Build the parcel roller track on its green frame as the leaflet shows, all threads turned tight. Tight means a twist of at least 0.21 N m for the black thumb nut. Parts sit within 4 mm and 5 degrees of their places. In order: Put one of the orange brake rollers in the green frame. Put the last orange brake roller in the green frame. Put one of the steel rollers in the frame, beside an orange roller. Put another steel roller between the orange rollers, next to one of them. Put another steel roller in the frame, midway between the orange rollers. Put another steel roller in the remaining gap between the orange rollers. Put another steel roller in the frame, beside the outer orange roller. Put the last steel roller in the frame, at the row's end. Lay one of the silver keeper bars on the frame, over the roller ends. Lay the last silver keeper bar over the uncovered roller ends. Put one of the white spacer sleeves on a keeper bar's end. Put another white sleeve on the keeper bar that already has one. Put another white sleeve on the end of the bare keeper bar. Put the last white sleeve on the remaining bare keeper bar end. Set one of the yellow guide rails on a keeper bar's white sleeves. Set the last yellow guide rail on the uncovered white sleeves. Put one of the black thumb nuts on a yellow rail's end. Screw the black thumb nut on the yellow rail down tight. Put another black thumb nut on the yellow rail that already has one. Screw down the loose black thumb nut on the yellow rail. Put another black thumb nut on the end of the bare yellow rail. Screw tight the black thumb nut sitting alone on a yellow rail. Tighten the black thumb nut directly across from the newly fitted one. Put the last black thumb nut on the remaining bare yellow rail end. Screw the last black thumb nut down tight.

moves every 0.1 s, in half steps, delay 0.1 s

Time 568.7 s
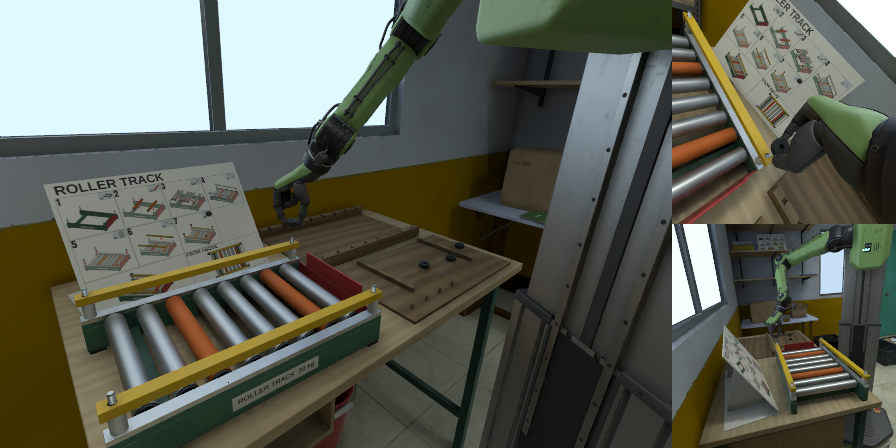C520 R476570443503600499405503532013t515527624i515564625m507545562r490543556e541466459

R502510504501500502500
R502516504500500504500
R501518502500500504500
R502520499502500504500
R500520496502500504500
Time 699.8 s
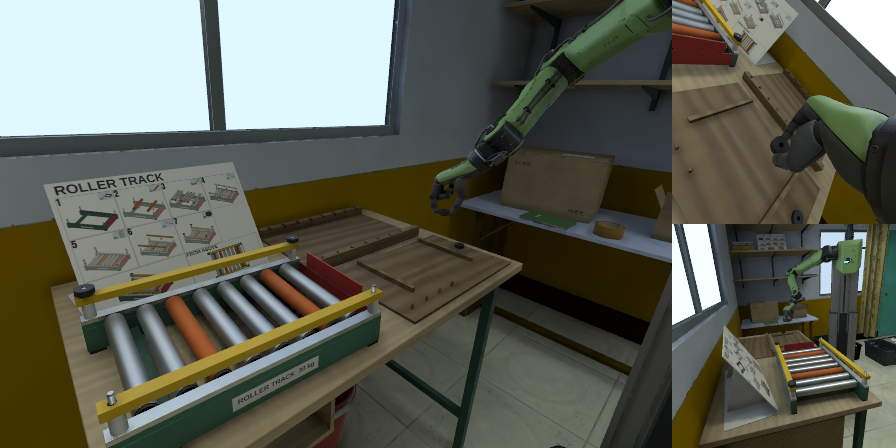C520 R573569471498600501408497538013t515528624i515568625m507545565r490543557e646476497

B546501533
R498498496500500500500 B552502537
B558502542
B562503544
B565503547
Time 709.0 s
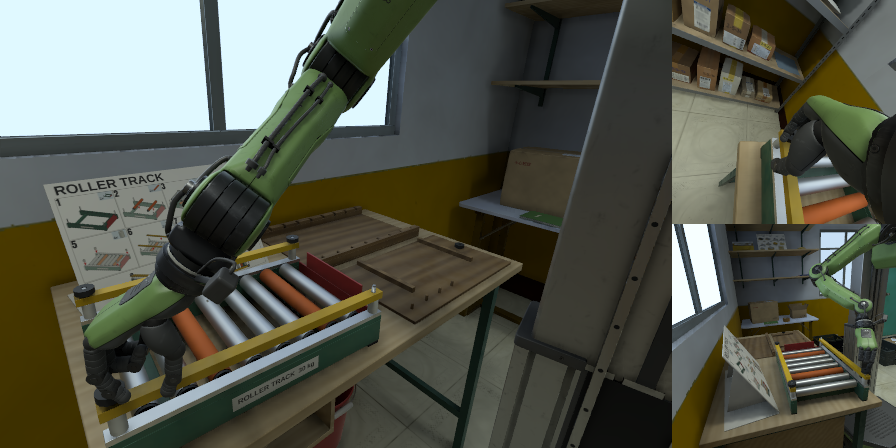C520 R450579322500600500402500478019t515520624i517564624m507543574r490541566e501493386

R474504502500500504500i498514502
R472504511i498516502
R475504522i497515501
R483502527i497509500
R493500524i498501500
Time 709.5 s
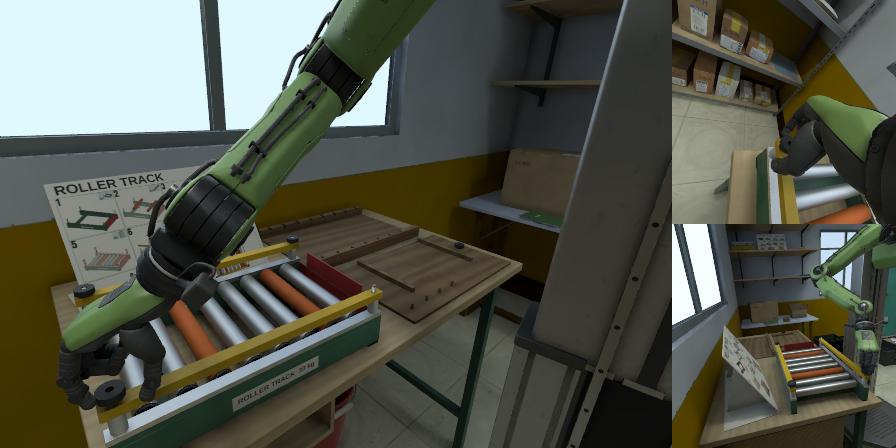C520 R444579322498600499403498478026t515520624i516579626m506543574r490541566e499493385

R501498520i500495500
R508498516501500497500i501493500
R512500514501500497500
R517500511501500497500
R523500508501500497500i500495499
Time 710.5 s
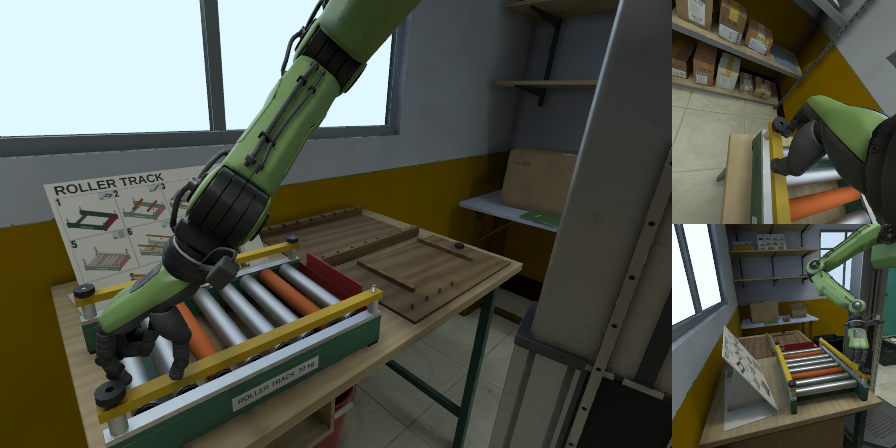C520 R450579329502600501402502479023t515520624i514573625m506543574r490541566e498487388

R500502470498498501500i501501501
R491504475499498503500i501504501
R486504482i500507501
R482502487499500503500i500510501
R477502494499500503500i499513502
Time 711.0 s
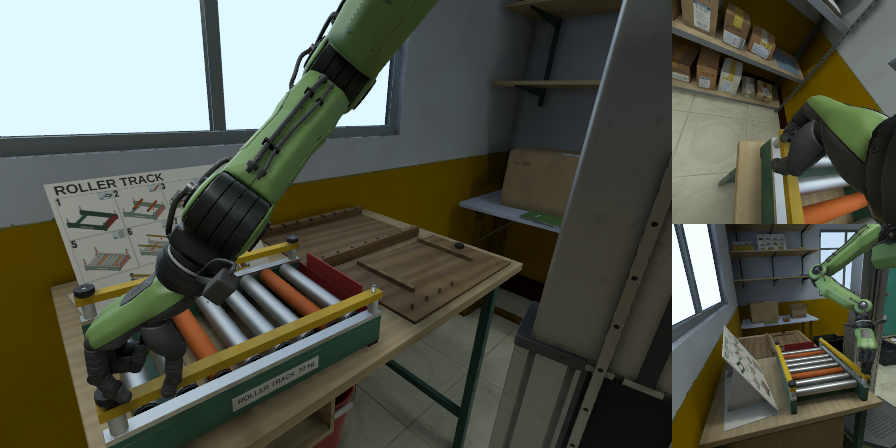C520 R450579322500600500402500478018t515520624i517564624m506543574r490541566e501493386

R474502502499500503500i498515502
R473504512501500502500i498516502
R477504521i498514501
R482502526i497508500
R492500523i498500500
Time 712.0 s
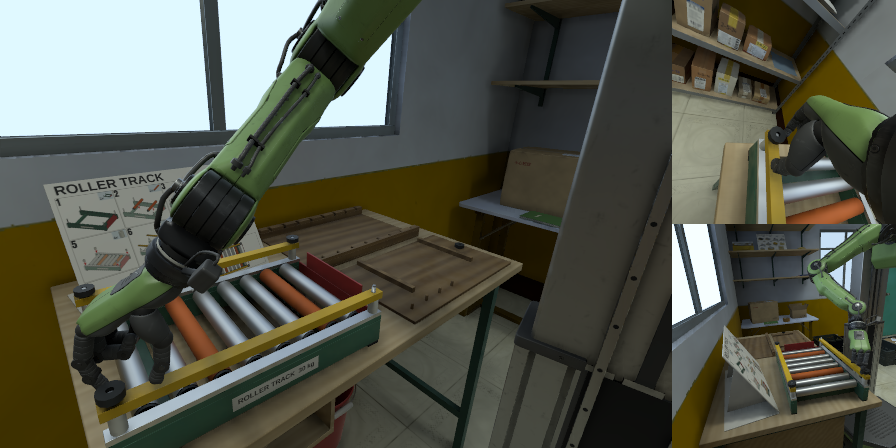C520 R444579328499600500403499478026t515520624i515578625m506543574r490541566e497488387

R525498500500500496500i501493500
R525498491i501492500
R522498482
R518498474i502493499
R511500469
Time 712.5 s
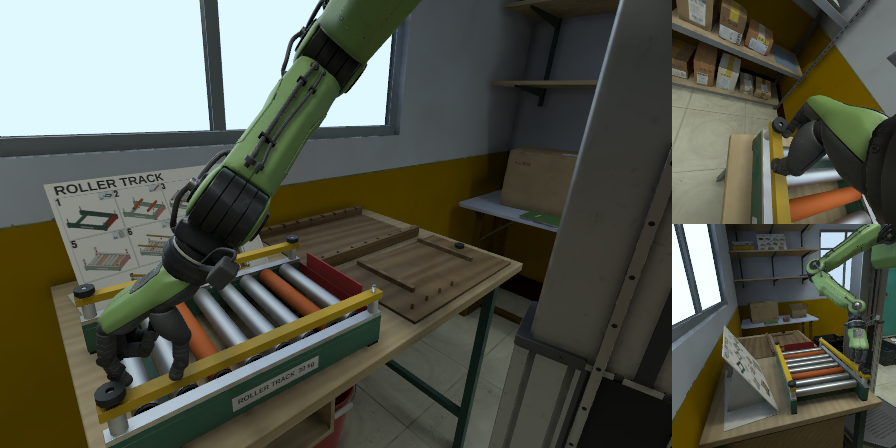C520 R450579329502600501402502479023t515520624i514573625m507543574r490541566e498488388

R501502472499498503500
R493502474i501505501
R485502481499500503500i500507501
R480504488499500503500i500510502
R477504494500500504500i499512502
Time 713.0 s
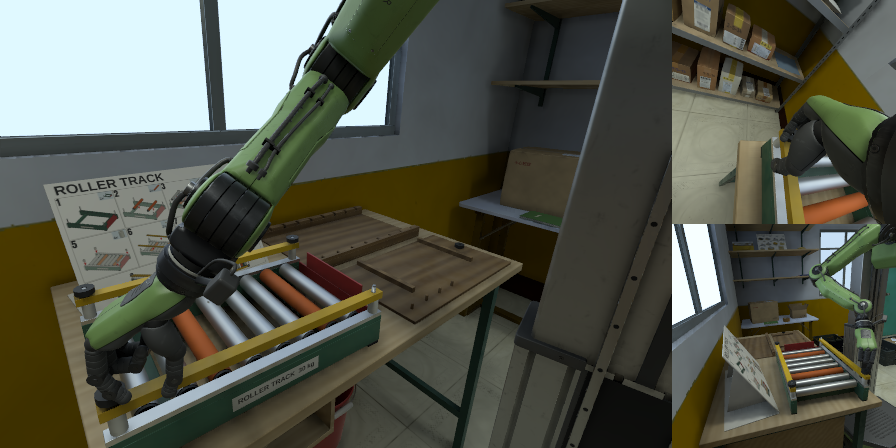C520 R450579322500600500402500478019t515520624i517564624m507543574r490541566e501494386

R474502502i498515502
R473504512501500502500i497516502
R477504521501500502500i497513501
R484502525i497507500
Ri499499500
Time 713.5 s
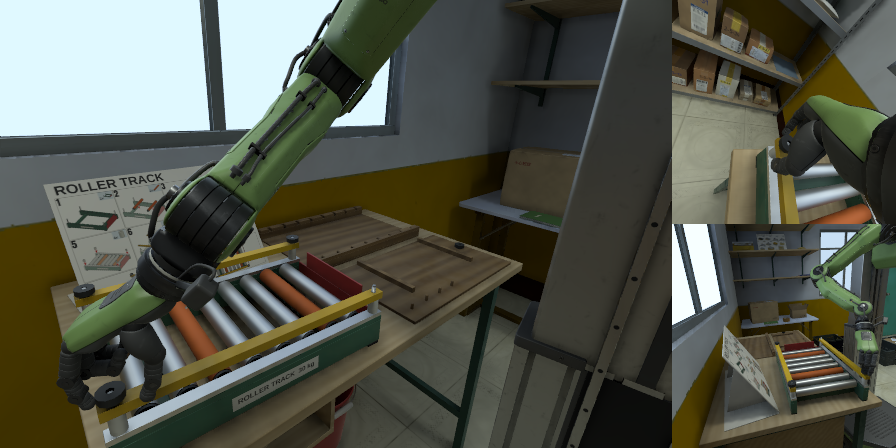C520 R444580322498600500403498477026t515520624i515580626m506543574r490541566e499494385

R498498501i500494500
Ri501493500
hold
Ri501495499
Ri501495499
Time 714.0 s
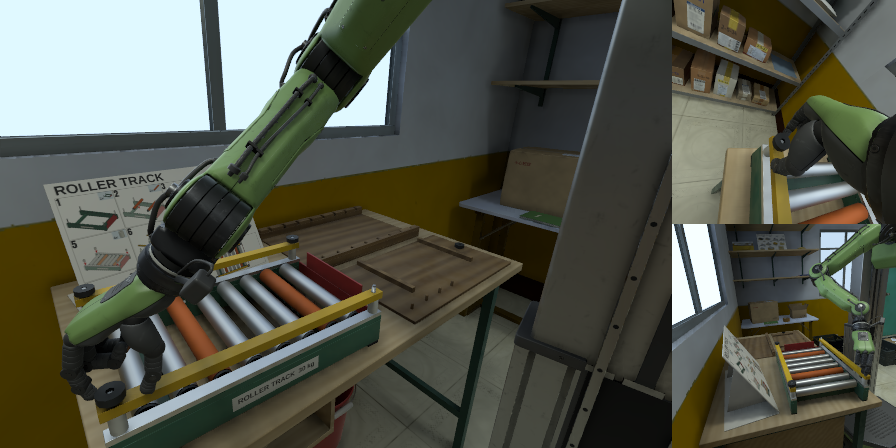C520 R443580324498600500403498478025t515520624i514577626m506543574r490541566e499492385

Ri501495499
hold
Ri500494499
hold
hold
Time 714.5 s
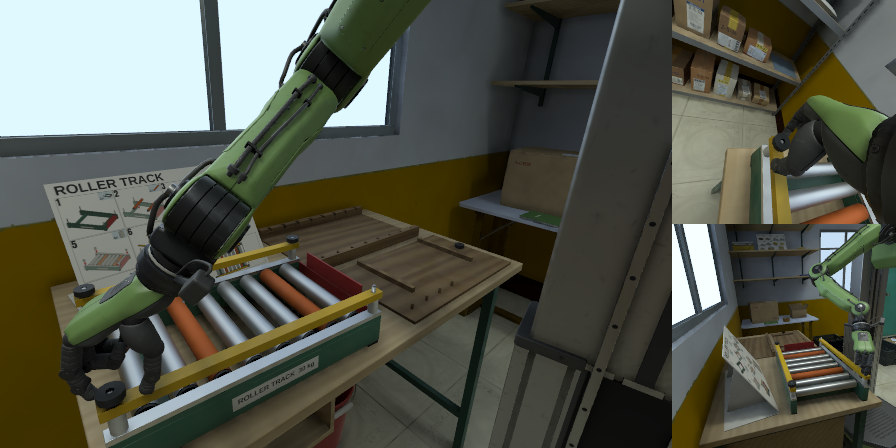C520 R443580324498600500403498478025t515520624i515576625m506543574r490541566e499492385

R505498509i501493500
R507498517501500497500
R511498521
R517500518500500496500i501491499
R521500514500500496500
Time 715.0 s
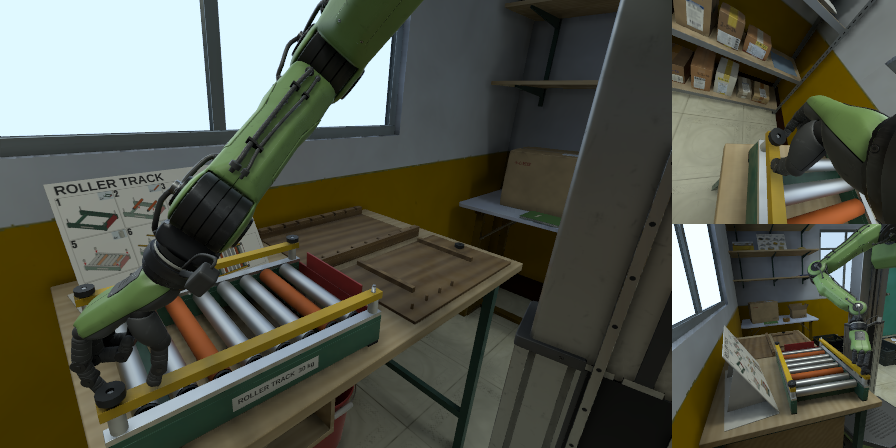C520 R444580327499600500403499478025t515520624i515576626m506543574r490541566e497489387

R526498507i501491499
R528498497501500497500i501492499
R526498489501500497500
R520498483
R516498478
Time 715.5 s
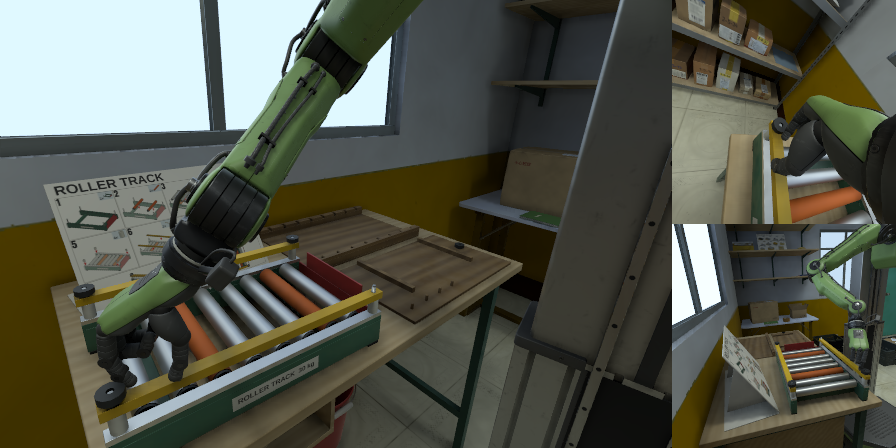C520 R450579328502600501402502479020t515520624i515568625m507543574r490541566e498488388

R509500475i501502500
R502502474498498501500i500504500
R493502479499498503500i500506501
R487502484i499508501
R481502490499500503500i499510501
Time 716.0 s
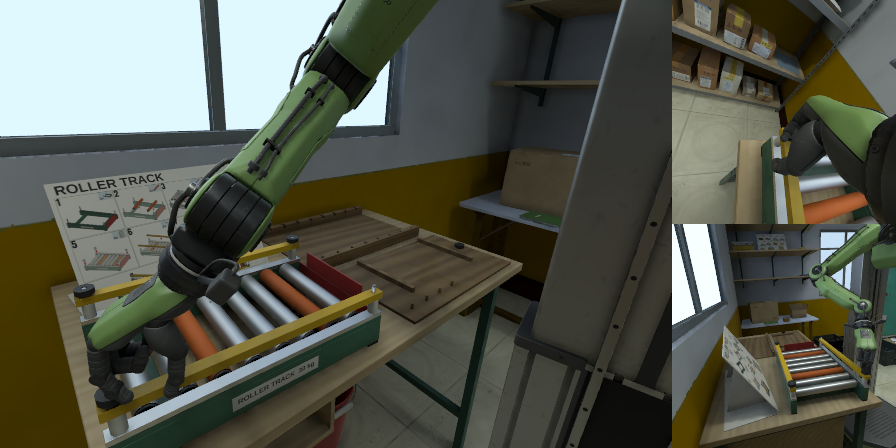C520 R450579322501600500403501478019t515520624i516565624m506543574r490541566e501493386

R477502494499500503500i499511502
R472502503i498514502
R473502512501502502500i498515502
R477504521501502502500i497512501
R484502525
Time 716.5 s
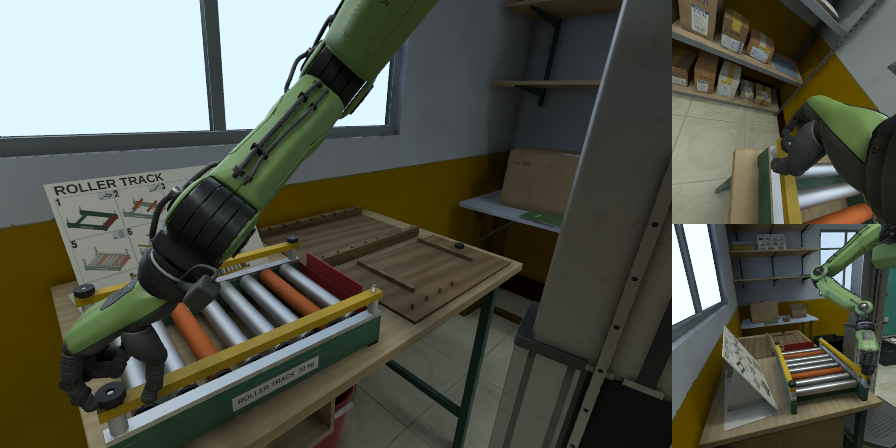C520 R445580321498600499403498478026t515520624i516578626m506543574r490541566e500495384

R494500523i499498500
R501498520502500499500i501494499
R507498517501500497500i501493499
R513500516501500497500
R518500513501500497500i500496500
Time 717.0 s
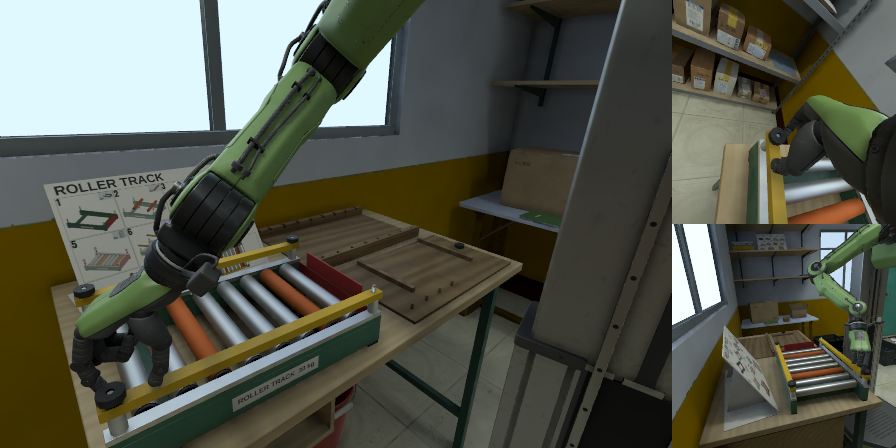C520 R444580327499600500402499478026t515520624i515578625m506543574r490541566e498490387

R524500507500500496500i500494500
R527498499501500497500i501493500
R525498491501500497500i502492500
R523498483
R518498474i502493499
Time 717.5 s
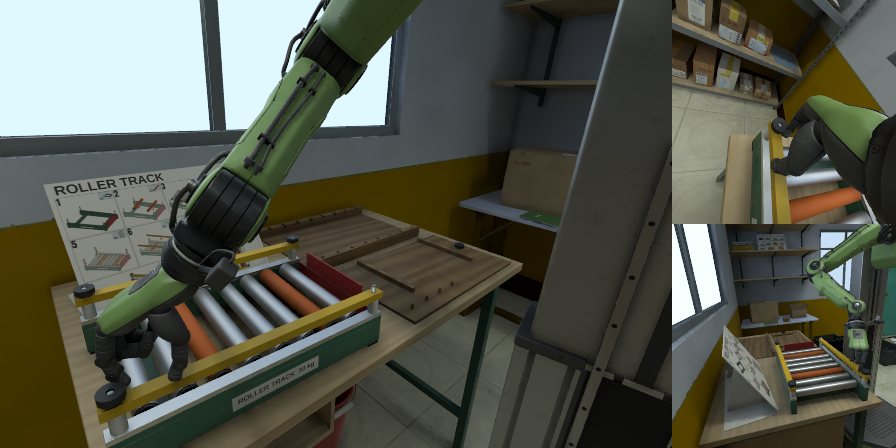C520 R449580329502600501402502479024t515520624i514574626m507543574r490541566e498488388

R509500470i502497499
R501502472i501502500
R494502476499498503500i501505501
R486502482i500507501
R480502488499500503500i500509502
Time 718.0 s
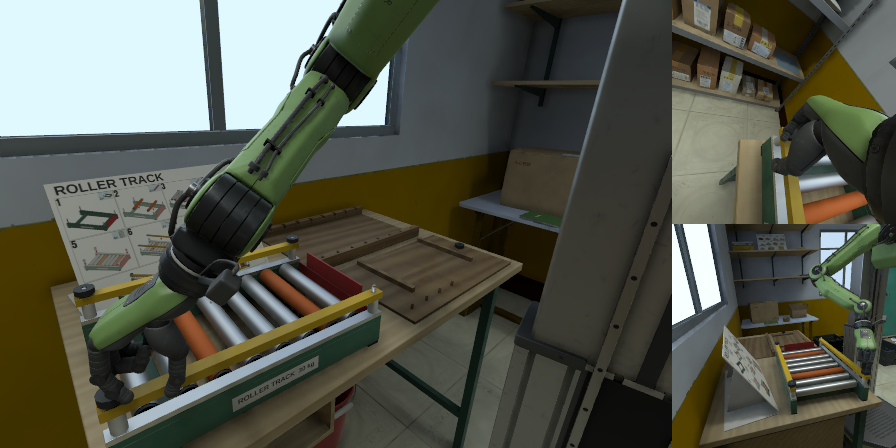C520 R450580322501600500402501478019t515520624i517566624m506543574r490541566e502493386

R476502493499500503500i499511502
R473502501500500504500i498514502
R474504511i498514502
R477504521i497512501
R484502525
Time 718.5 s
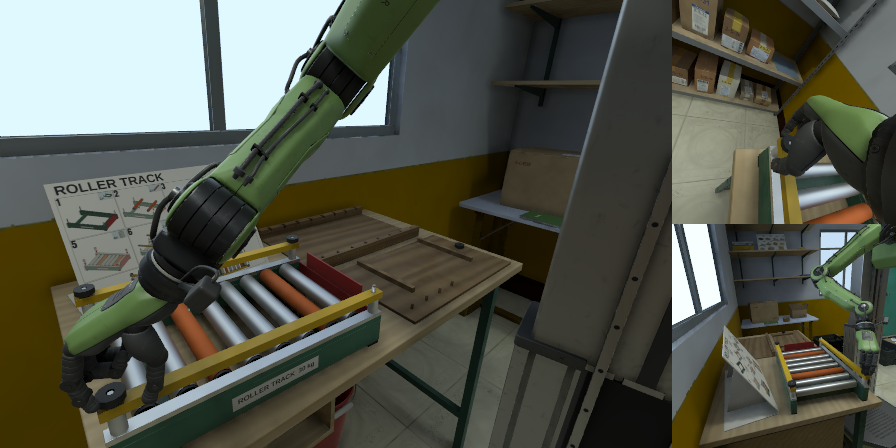C520 R445580321498600499403498477025t515520624i517578626m506543574r490541566e500495384

R493500524i498501499
R501498520i500495499
R508498516501500497500i500493499
R514500513i501495500
R517500511500500496500i501495500
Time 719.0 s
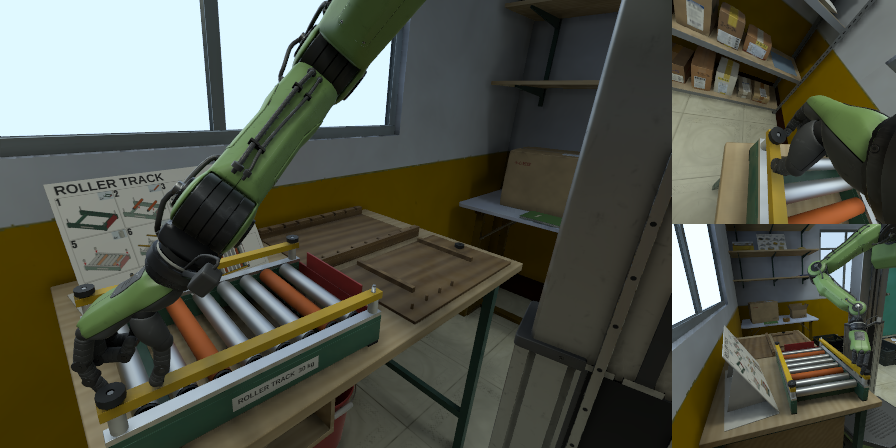C520 R445580327499600500402499478026t515520624i514578625m506543574r490541566e498490387

R519500510i501494500
R511498512501500497500i501492500
R499498514
R480500501499500503500i501494499
R466502484499500507500i500500499
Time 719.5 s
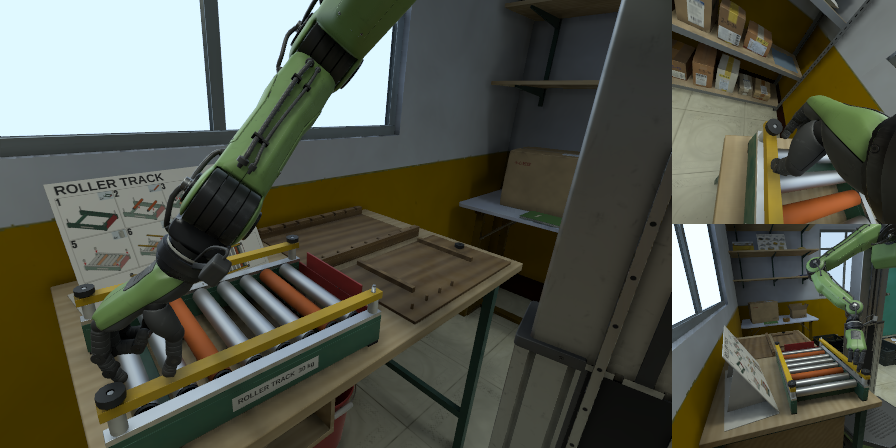C520 R446580331501600500402501478023t515520624i515572626m506543574r490541566e496486388

R471502468499500507500i499502500
R486500460498500505500
R494500472
Ri500501500
hold
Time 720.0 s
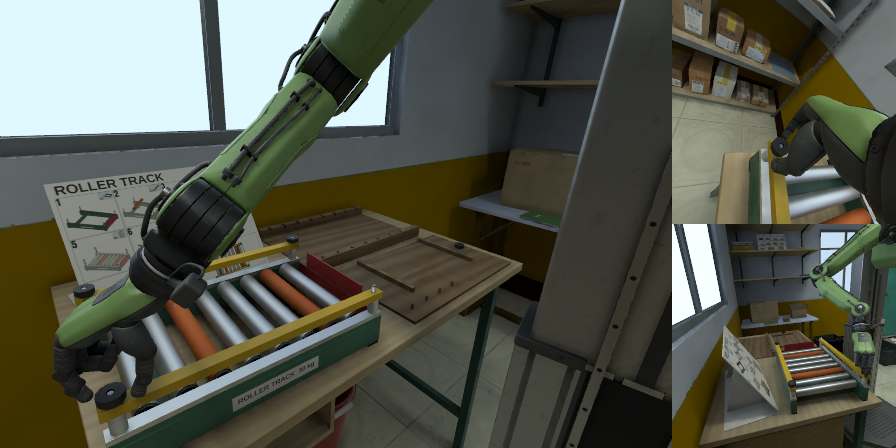C520 R441580323496600499403496478023t515520624i515573625m506543574r490541566e499494384

hold
hold
R508500485
R519500472
R526498477501500497500
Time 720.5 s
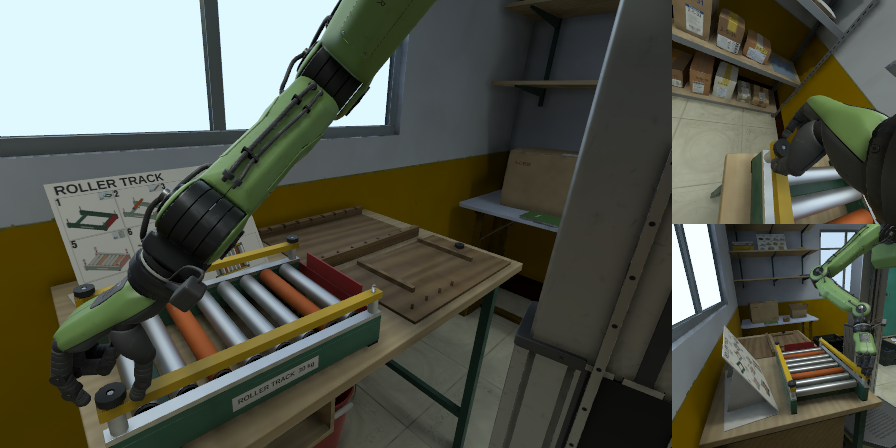C520 R442580321497600499403496478024t515520624i515574625m506543574r490541566e499495384

R528498489501500497500
R521500505501500497500
R509500513
R496500514
R485502515
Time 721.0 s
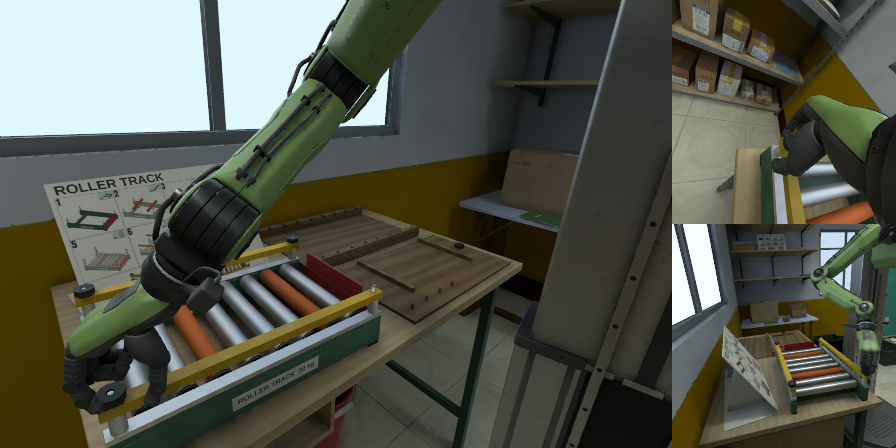C520 R446580320499600499403498477024t515520624i516575625m506543574r490541566e501496384

R483502520i499499500
R486502525
R493502526i499497500
R501500527
R508500523501500497500i499495499
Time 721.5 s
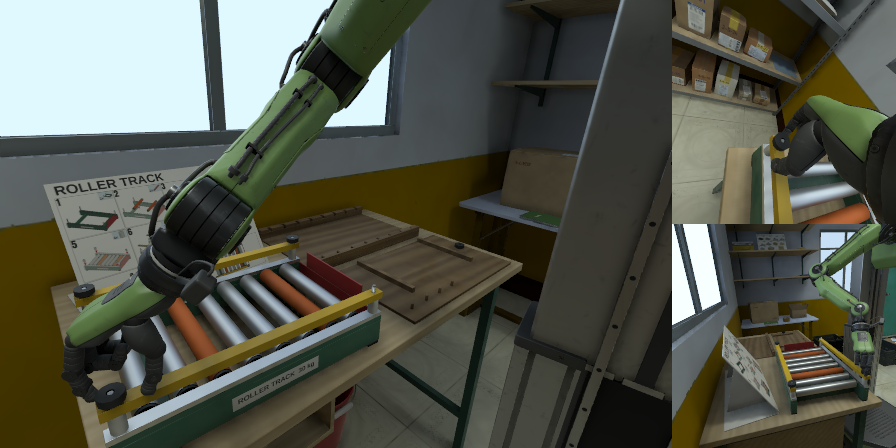C520 R443580325498600499403498478025t515520624i515577626m506543574r490541566e499492385

R515500519503500496500i500494499
R520498512
R524498507500500496500i501494499
R532498501500500496500
R536498495500500496500
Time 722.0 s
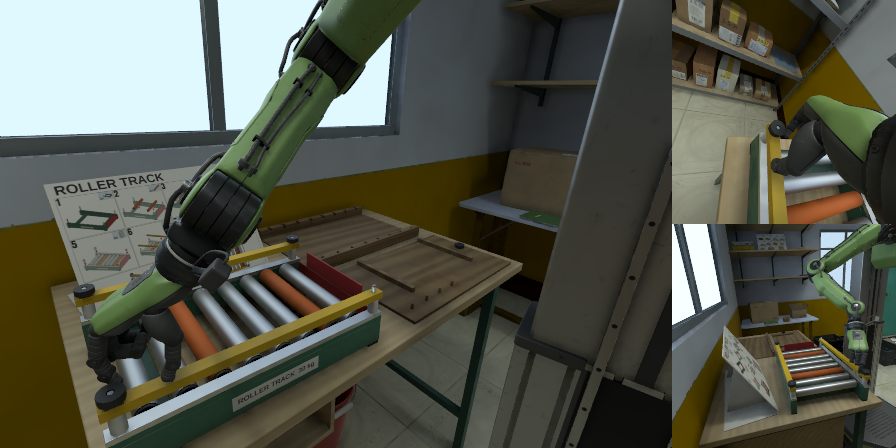C520 R448580329502600500402502478024t515520624i514576625m506543574r490541566e498488388

R530498475i502493500
R519498458501500502500i501498500
R498500454500500504500i500502501
R479502461498500505500i499504500
R464502479498500505500
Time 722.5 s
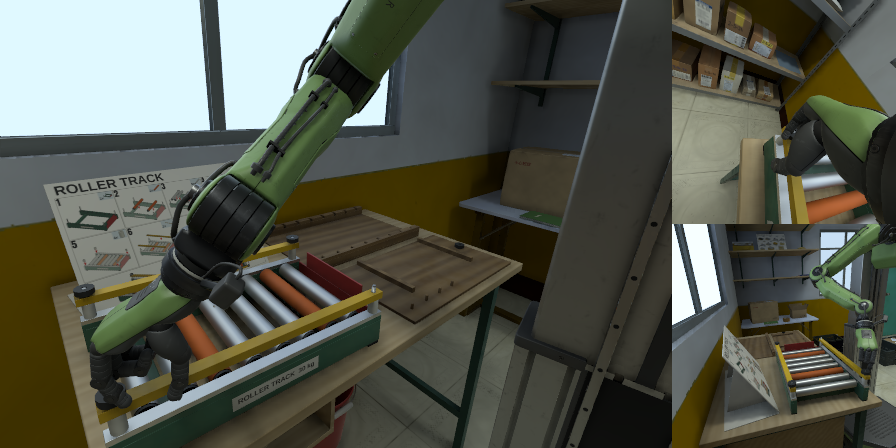C520 R451580321501600500402501478022t515520624i515571625m506543574r490541566e503494386

R458502497498500505500i500502500
R469502514
R482502526
R491500525
R496500522
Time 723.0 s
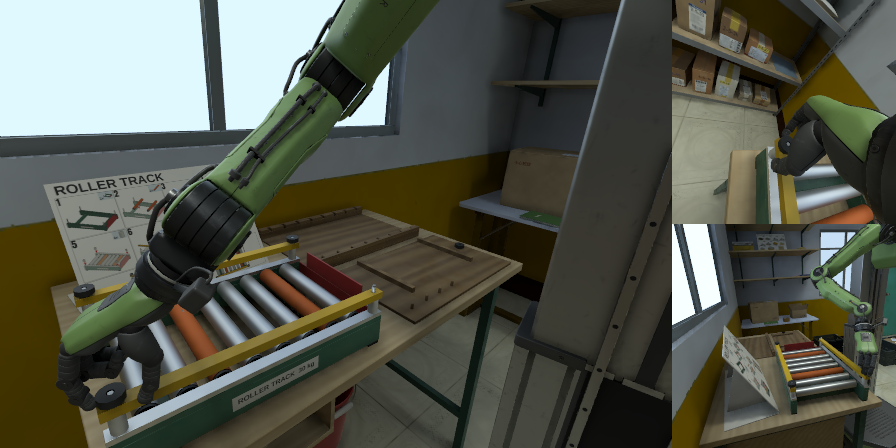C520 R444580322498600499403497478024t515520624i516575625m506543574r490541566e500495384

R500500518i499497500
R505500513
R506500511i500495500
R506500508502500499500
R508500507i500493499
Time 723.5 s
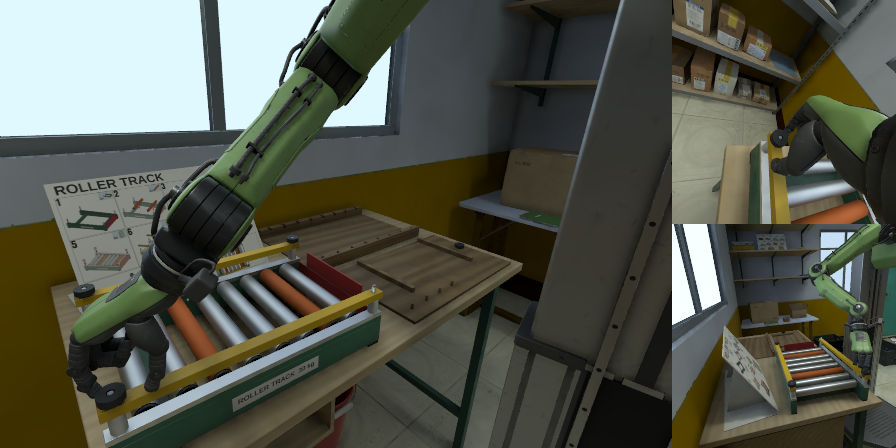C520 R444581326499600500402499478025t515520624i514578626m506543574r490541566e499491386

R510498506499500498500i500493499
Ri501492499
hold
hold
R495500503i501491499
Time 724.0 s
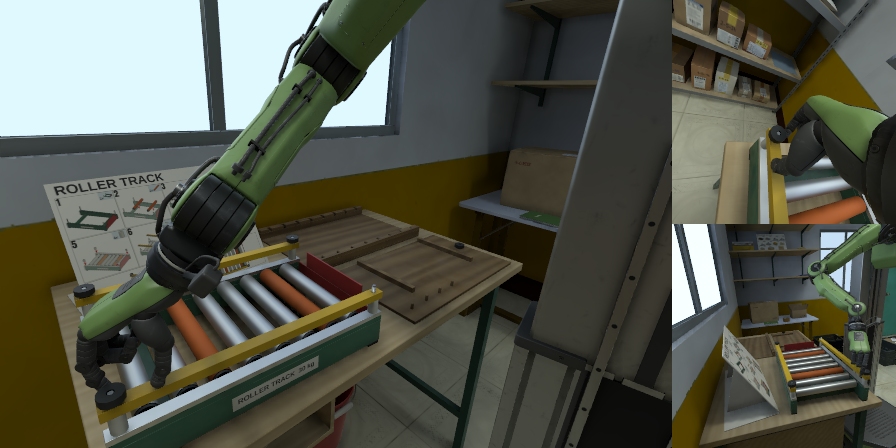C520 R444581327499600500402499478025t515520624i514576626m506543574r490541566e498490387

R488500507501500502500i502491499
R482500496500500504500
R481500481t500503500i500498500
R487500475499504503500t501505500i500497500
R492502477499510503500t501512498i500491498m500500497r500500498
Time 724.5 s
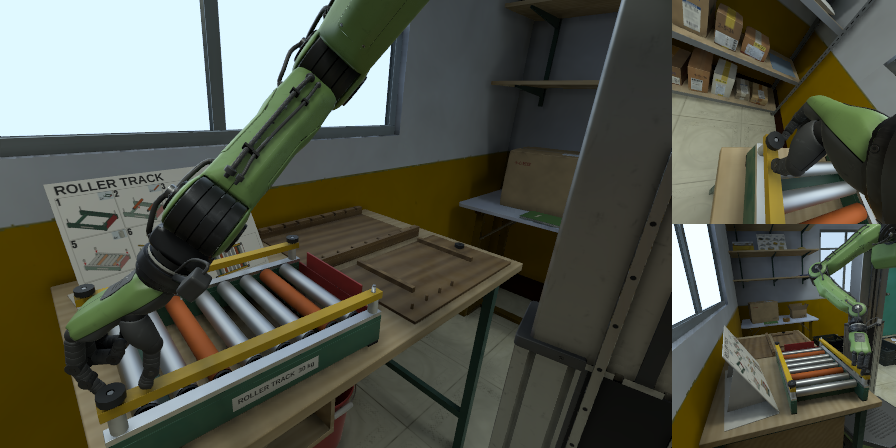C520 R441581326497600499402497479020t514521624i516568625m506543574r490541566e498491385

R496502484500518500500t501502500i500503500m499500500r500500501
R498502492499522498500m500500501
R498500496499522498500t502496501i500506501
R497500499500520500500t502496501i500502501
R497500499500512500500
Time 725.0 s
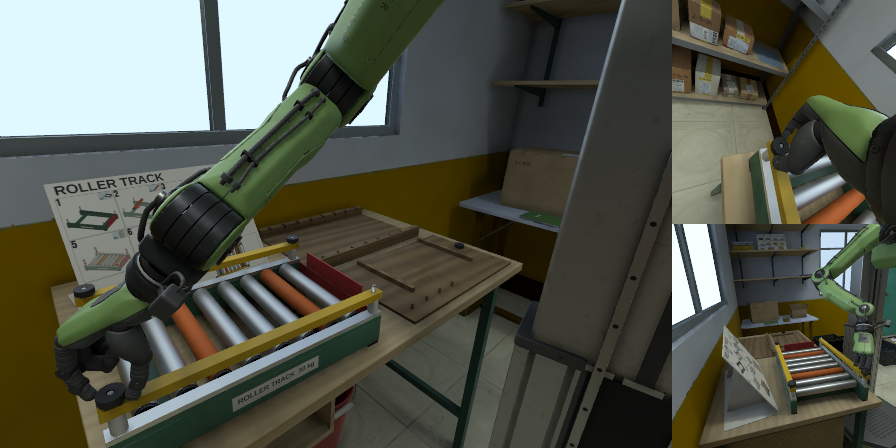C520 R441581324498600500400498495018t515524624i515572625m506543574r490541566e500498382

Rt502497501i500499500
hold
Rt501503501i500495500
Rt500505500i499494500
Rt500506500i499494500
Rt500507500i500493500
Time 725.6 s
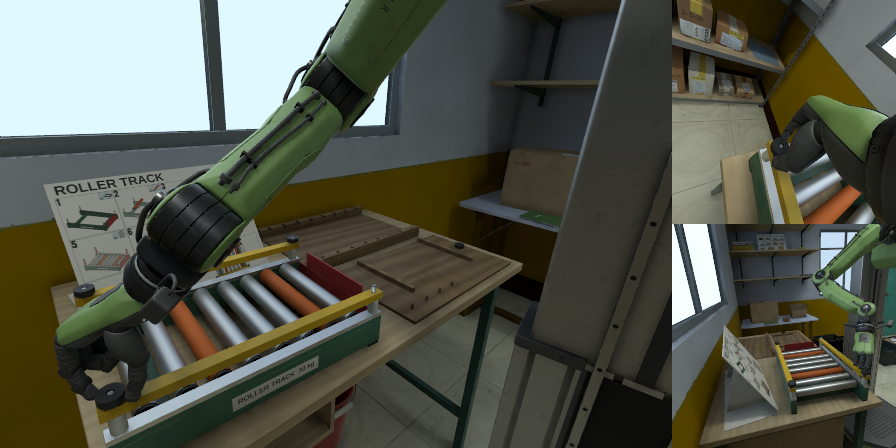C520 R441581323498600500400498499016t514525625i515568626m507543574r490541566e501499381

Rt501502499i501497499
Rt502515496i502485495m500500499r500500498
R497502499500502500500t503526491i504474490m500500497r500500497
R497500499500512500500t504534486i506467485r500500497
R497500499499524498500t505535485i507465484m500500497r500500497
R497500499499532498500t506535485m500500497r500500497
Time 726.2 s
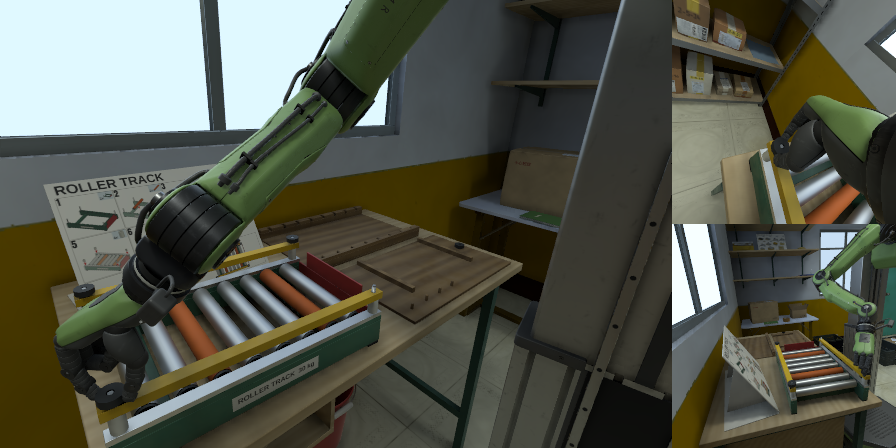C520 R441581323498600500400498502011t513528624i515565625m507543572r490541564e501500380

R498500501501536497500m500500497r500500497
R498500501501538497500t509533486i506468485m500500497r500500497
R498500501499538498500t508531488i505470487m500500497r500501497
R498500501499538498500t509529489i505473489m500500497
R497500499499538498500t509528490i504474490m500500497r500501498
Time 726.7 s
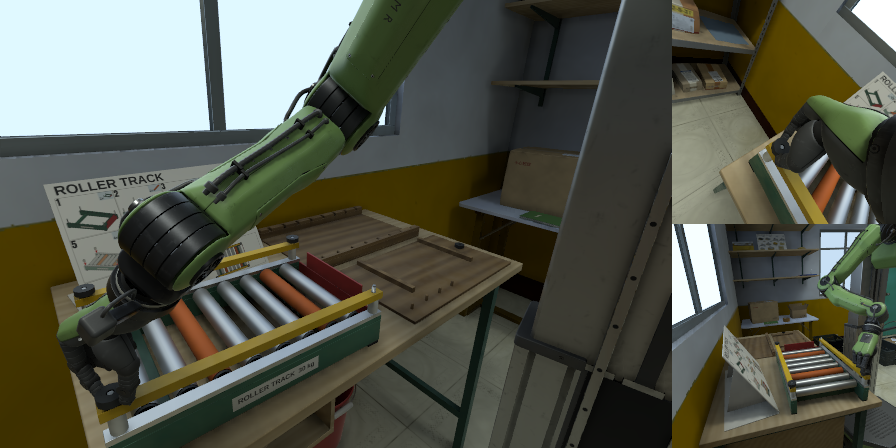C520 R441581323500600500406500535011t511528624i516564625m507544567r490541559e502507374

R497500499501538497500t509528490i505476490m500500497r500501498
R496500497500536500500t507527491i502477491m500501498
R494500494498536501500t507530488i497474488
R496500497500536500500t510535486i501470486m500501499
R497500499502536499500t511533487i504472488
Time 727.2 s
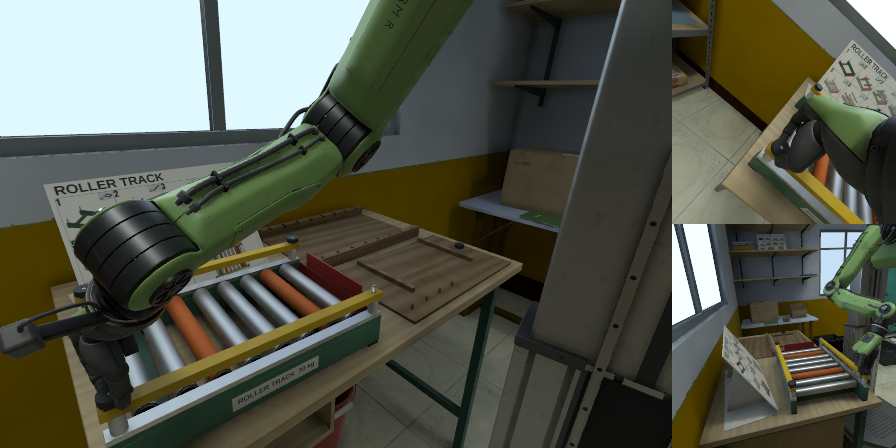C520 R441581323501600499424501565012t511527624i516563625m507544563r490543556e502513366

R497498499501536502500t512532488i504474489
R498498501501538502500t512531489i504475490
R497500499503536501500t511530489i504476491
R497500499503532501500t511529490i504478492
R497500499503526501500t511528490
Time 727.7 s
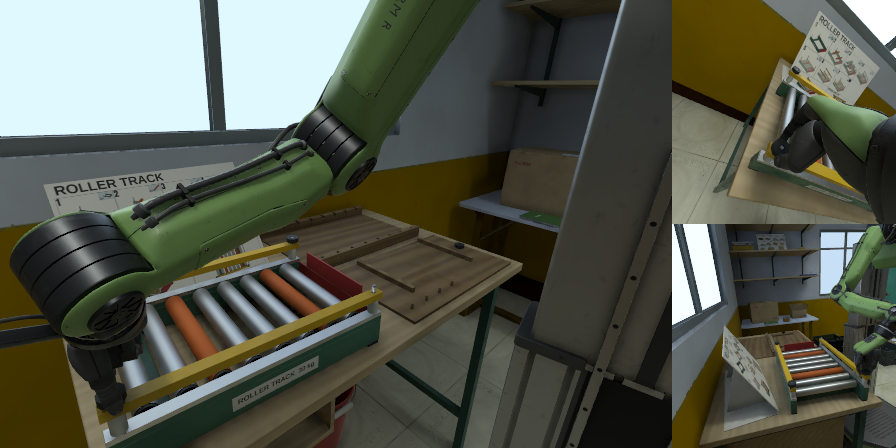C520 R441581323500600501450499586012t512527624i516563625m507545563r490543556e500517357

R496500500501516502500t512527491i504479492
R496500500t512526491
Ri502479492
hold
Rt510520494i502483494
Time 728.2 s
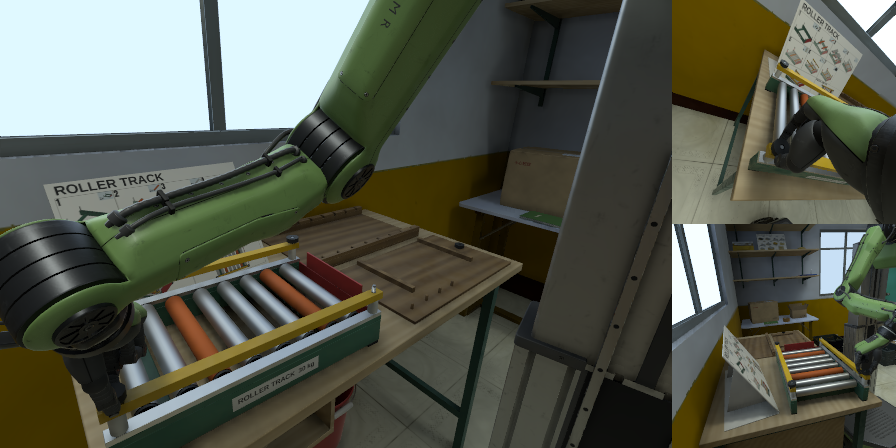C520 R441581323499600502461498592012t512527624i516564625m507545563r490543556e499518353

Rt503507499i501494499
Rt500499500i501501500
Rt500498500i501502500
Rt501497500i501503500
Rt501497500i500504500
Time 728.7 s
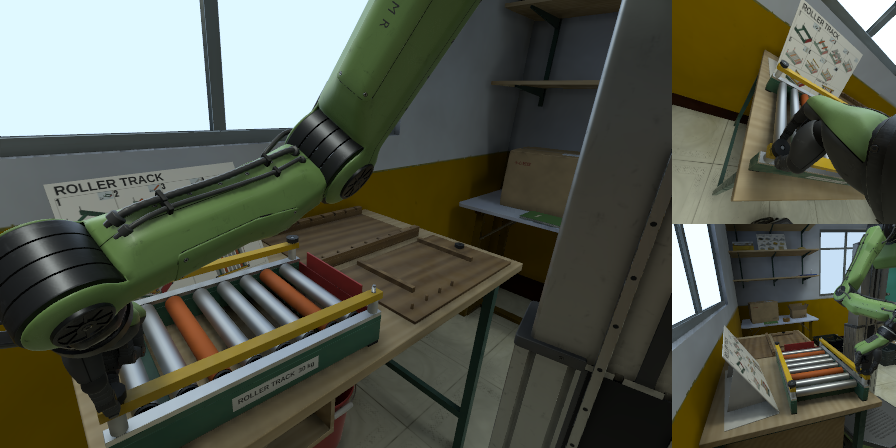C520 R441581323499600502461498592016t511525624i516566626m507545563r490543556e499518353

Rt503497500i499504500m500499505r500499504
Rt504499500m500499506r500498506
Rt503500500m500500506r500498507
Rt501501500i499501500m499500506r500499505
Rm499500505r500500504
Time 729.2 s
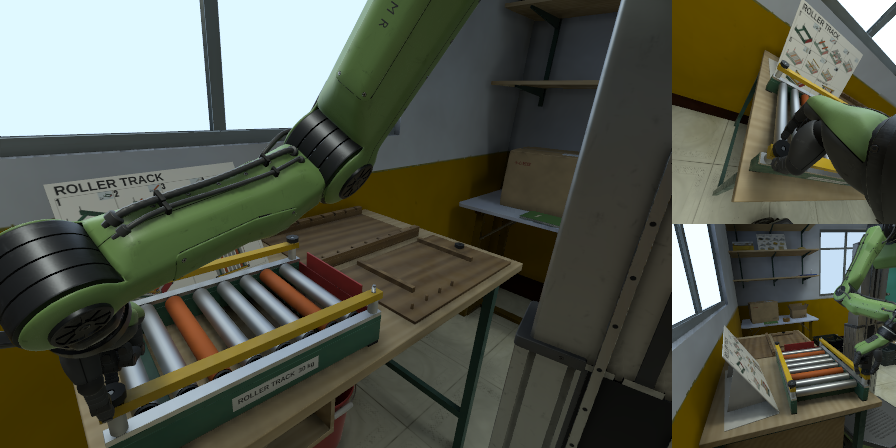C520 R440581323499600502461498592021t515522624i516570626m507544568r490540562e499518353

Rm500500504
Rm500500502
R503498501500498500500
R504498500499490498500
R507500501499480498500
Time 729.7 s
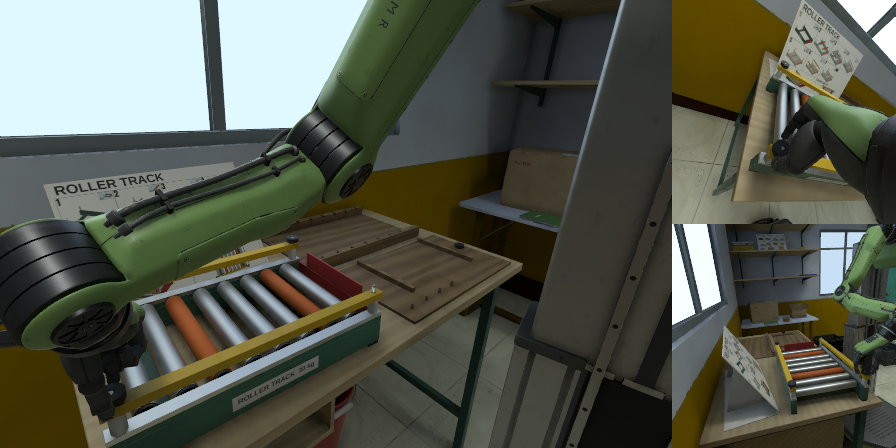C520 R440581323499600502460498592020t515522624i515571626m506544574r490540566e499518353

R505500502497472499500
R503500501497466499500
R500500500497464499500
R499500498497464499500
R499500498499462498500
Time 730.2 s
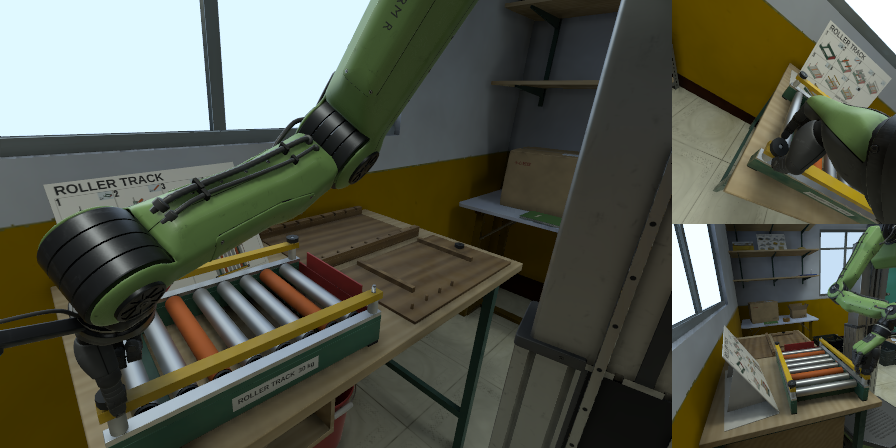C520 R441581324500600500435501576020t515522624i515571626m506544574r490540566e502515361

R499502498500462500500
R500500500500464500500
R502500499500464500500
R502500499500468500500
R500500500498474501500
